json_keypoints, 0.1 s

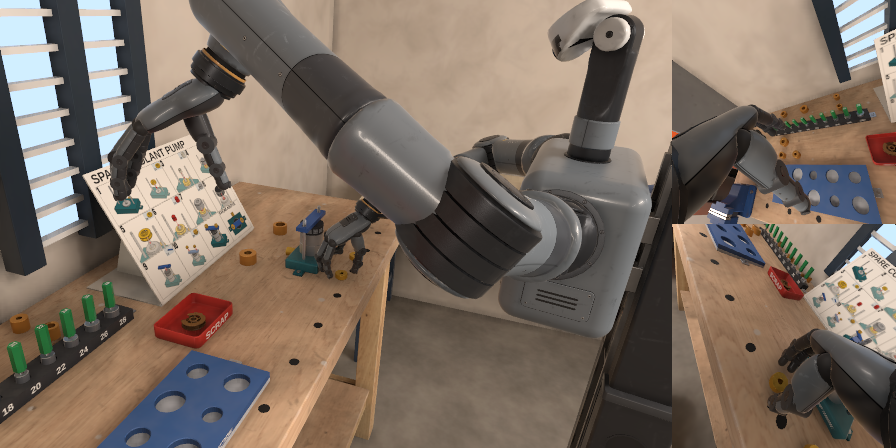R 492 -56 26, 0 0 -100, 72 70 0, 46, tips 17 15 124, 26 78 125, 6 78 125, -13 40 67. L 516 416 373, 0 0 -100, -79 -61 0, 96, tips 17 13 122, 29 -106 123, 6 -107 125, -18 -107 121. Base. Camera 68 860 588, 40 -82 -41, -89 -45 5
{"right": {"points": [492.7, -55.9, 146.1, 468.9, -78.4, 26.0, 516.1, -32.7, 26.1], "thumb": [16.7, 15.5, 123.8], "index": [26.3, 77.6, 124.6], "middle": [5.6, 77.9, 124.6], "ring": [-13.1, 40.0, 67.0]}, "left": {"points": [515.7, 416.5, 492.8, 469.8, 380.4, 372.9, 561.4, 451.6, 372.6], "thumb": [16.9, 12.6, 122.0], "index": [29.1, -106.0, 123.5], "middle": [5.6, -106.9, 124.6], "ring": [-18.0, -107.0, 121.0]}, "base": [0.0, 0.0, 0.000]}

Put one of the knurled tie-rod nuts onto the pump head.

{"right": {"points": [492.4, -57.3, 137.4, 476.7, -71.8, 17.3, 507.8, -41.7, 17.5], "thumb": [16.7, 27.3, 123.8], "index": [25.3, 65.3, 124.6], "middle": [5.6, 65.6, 124.6], "ring": [-13.1, 40.0, 67.2]}, "left": {"points": [515.8, 416.0, 492.9, 469.9, 379.9, 373.1, 561.5, 451.1, 372.7]}}
